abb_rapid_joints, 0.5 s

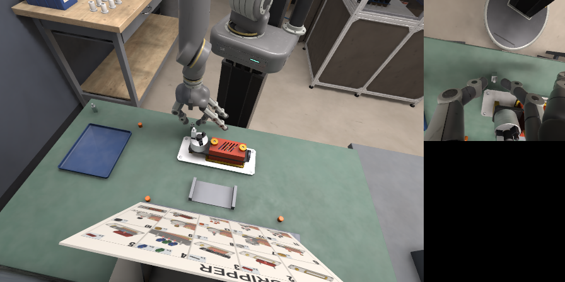R joints 17 29 11 144 -39 11 -89, 366 -35 57, -1 0 -100, -42 91 0, 26, tips 0 -26 176, 30 125 157, 0 24 178, -30 125 157. Torso joints 863. Base. Camera 817 231 641, -56 -22 -80, -47 88 9
MoveAbsJ [17.1,29.2,10.9,144.1,-39.0,10.7,-88.9], vmax, fine, tool0;
g_MoveTo 26.5;
Set_thumb [0.0,-26.3,175.9];
Set_index [30.3,124.8,156.9];
Set_middle [0.0,23.5,178.1];
Set_ring [-30.3,124.6,156.9];
Set_torso [862.9];
Set_base [0.0,0.0,0.0];

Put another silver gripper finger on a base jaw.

MoveAbsJ [11.4,33.7,4.9,143.2,-39.9,5.0,-85.0], vmax, fine, tool0;
g_MoveTo 27.2;
Set_thumb [0.0,-26.7,175.8];
Set_index [30.3,124.9,157.1];
Set_middle [0.0,23.6,178.0];
Set_ring [-30.3,124.7,156.8];
